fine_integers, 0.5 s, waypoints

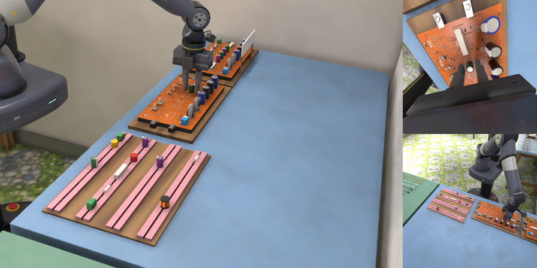R 415 424 38, 0 0 -100, 98 20 0, 27. Base. Camera 1107 -740 696, -41 75 -52, 85 52 6
41454,42416,3815,19858,24305,0,2697,0,0,0

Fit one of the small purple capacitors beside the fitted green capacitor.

41532,42203,5646,19859,24303,-17,2854,-1,-2,1
